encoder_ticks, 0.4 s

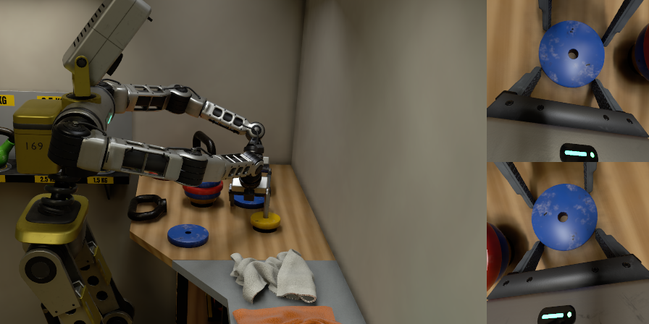R joints 75 -9 -95 43 -79 50 -37, 528 167 16, 8 53 -85, 99 -14 0, 100. L joints 82 41 -106 53 -48 70 -98, 541 258 17, -6 -52 -85, -99 13 -1, 97. Torso joints 428. Base. Camera 330 -1621 813, 9 94 -34, 100 -7 6
2907,1947,963,2542,1151,2618,1629,100,2978,2509,846,2646,1497,2848,933,97,428,0,0,2048

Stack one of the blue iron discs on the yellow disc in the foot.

2929,1947,967,2566,1150,2615,1659,92,3002,2524,850,2697,1498,2851,962,93,428,0,0,2048
